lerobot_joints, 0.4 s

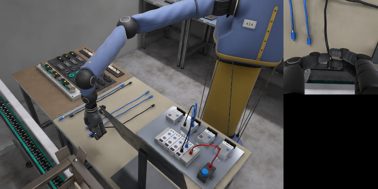R joints 70 59 -78 58 -78 -4 23, 815 -729 93, 4 3 -100, 43 90 5, 0, tips 0 -14 159, 15 5 160, -15 12 160. Torso joints 870. Base. Camera 1529 -246 1087, -73 -23 -65, -31 95 2
{"j1.pos": 70.4, "j2.pos": 58.6, "j3.pos": -78.4, "j4.pos": 58.0, "j5.pos": -77.6, "j6.pos": -4.1, "j7.pos": 23.1, "grip.pos": 0, "thumb_x.pos": 0.0, "thumb_y.pos": -13.9, "thumb_z.pos": 158.6, "index_x.pos": 15.2, "index_y.pos": 4.6, "index_z.pos": 160.1, "middle_x.pos": -15.2, "middle_y.pos": 12.4, "middle_z.pos": 159.7, "t1.pos": 870.0, "forward.pos": 0.0, "left.pos": 0.0, "turn_left.pos": 0.0}

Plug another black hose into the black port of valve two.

{"j1.pos": 81.3, "j2.pos": 63.9, "j3.pos": -91.3, "j4.pos": 69.1, "j5.pos": -80.5, "j6.pos": 11.3, "j7.pos": 39.6, "grip.pos": 0, "thumb_x.pos": 0.0, "thumb_y.pos": 6.0, "thumb_z.pos": 145.3, "index_x.pos": 15.2, "index_y.pos": -12.3, "index_z.pos": 149.1, "middle_x.pos": -15.2, "middle_y.pos": -4.5, "middle_z.pos": 150.5, "t1.pos": 871.3, "forward.pos": 0.1, "left.pos": 0.0, "turn_left.pos": 0.0}
